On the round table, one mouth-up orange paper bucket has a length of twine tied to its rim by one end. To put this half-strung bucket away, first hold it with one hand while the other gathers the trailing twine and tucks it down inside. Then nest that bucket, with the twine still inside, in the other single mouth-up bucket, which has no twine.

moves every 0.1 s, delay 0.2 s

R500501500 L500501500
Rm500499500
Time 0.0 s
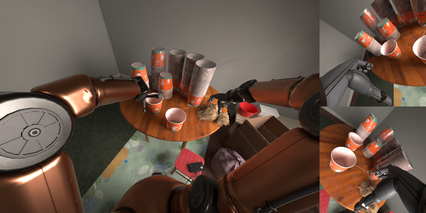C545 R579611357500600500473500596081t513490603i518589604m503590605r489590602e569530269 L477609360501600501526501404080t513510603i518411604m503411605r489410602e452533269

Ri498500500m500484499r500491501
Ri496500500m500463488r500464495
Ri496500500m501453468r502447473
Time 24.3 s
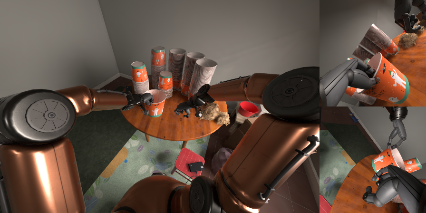C545 R534627353508600496412509546011t515523590i514556592m505537562r491534556e569535286 L487618374515594530450533420000t513466604i517455605m503459605r490460602e444541281

L505504553501488500500
L504504552500489500500e507545533
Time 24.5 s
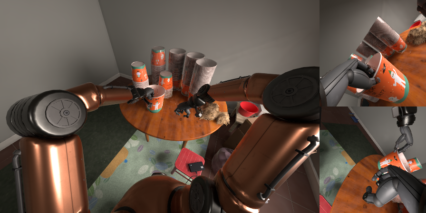C545 R534627353508600496412509546011t515523590i514556592m505537562r491534556e568535285 L488617385513594531458533416000t513466604i517455605m503459605r490460602e445547287

L504504548500490500500e512547530
L503505543501491500500e521545525
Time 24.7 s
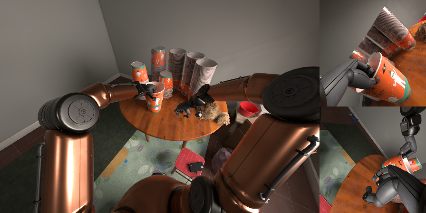C545 R534627353508600496412509546011t515523590i514556592m505537562r491534556e569535285 L489617396510594532466534412000t513466604i517455605m503459605r490460602e447555294

L504504532501493500500e523538518
L503503521501495500500
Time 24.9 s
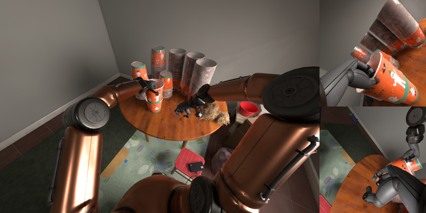C545 R534627353508600496412509546011t515523590i514556592m505537562r491534556e569535285 L490618407507594532473533409000t513466604i517455605m503459605r490460602e449565301

L501501511
Lt499493498m500502499
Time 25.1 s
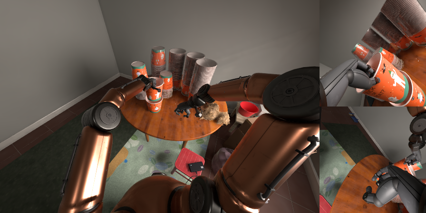C545 R534627353508600496412509546011t515523590i514556592m505537562r491534556e568535285 L490619414506594533479533408000t513466604i517455605m503459605r490460602e454574305

hold
hold
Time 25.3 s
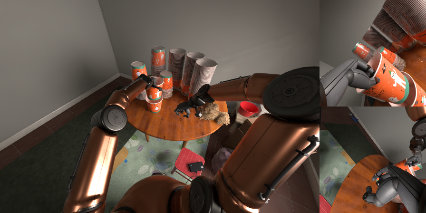C545 R534627353508600496412509546011t515523590i514556592m505537562r491534556e568535285 L490619417505594533481534408000t513466604i517455605m503459605r490460602e456579306

L500501500
hold
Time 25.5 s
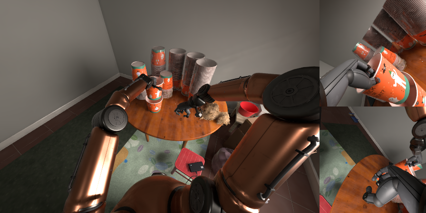C545 R534627353508600496412509546011t515523590i514556592m505537562r491534556e569535285 L491619417505594534480534408000t513466604i517455605m503459605r490460602e457579307

hold
hold
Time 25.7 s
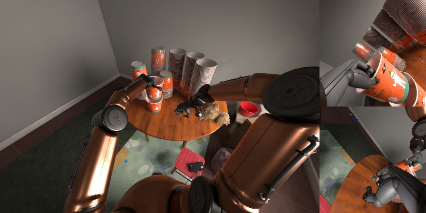C545 R534627353508600496412509546011t515523590i514556592m505537562r491534556e568535285 L491619417505594534480534408000t513466604i517455605m503459605r490460602e457579307

hold
hold
